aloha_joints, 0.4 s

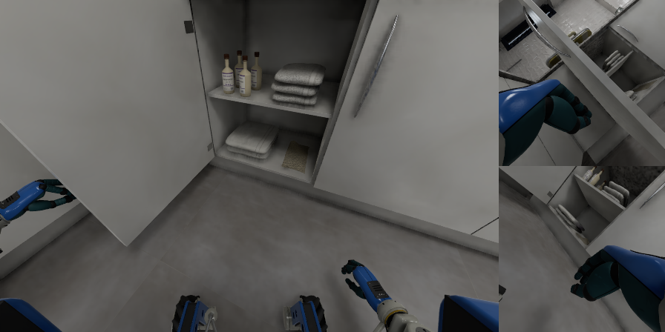R joints -44 52 -13 127 -39 -19 78, 331 -317 173, 42 3 -91, 91 8 42, 10, tips 15 34 124, 21 60 126, 4 60 125. L joints -13 59 24 79 -36 61 95, 486 527 400, 62 -45 -64, -52 37 -77, 0, tips 14 -40 123, 22 -48 125, 5 -49 125. Torso joints 21. Base. Head 0 41. Camera 135 1 820, 75 0 -66, 0 -100 0
[-0.232, 1.029, 0.415, 1.385, -0.621, 1.061, 1.652, 0.00, 0.014, -0.040, 0.123, 0.022, -0.048, 0.125, 0.005, -0.049, 0.125, -0.764, 0.906, -0.229, 2.217, -0.678, -0.336, 1.367, 0.11, 0.015, 0.034, 0.124, 0.021, 0.060, 0.126, 0.004, 0.060, 0.125, 0.021, 0.000, 0.000, 0.000, 0.001, 0.719]

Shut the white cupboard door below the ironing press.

[-0.103, 1.045, 0.298, 1.380, -0.651, 0.994, 1.676, 0.00, 0.014, -0.042, 0.122, 0.022, -0.050, 0.125, 0.005, -0.049, 0.125, -0.764, 0.906, -0.228, 2.217, -0.678, -0.336, 1.368, 0.11, 0.015, 0.034, 0.125, 0.021, 0.060, 0.126, 0.004, 0.060, 0.125, 0.021, 0.000, 0.000, 0.000, 0.001, 0.719]
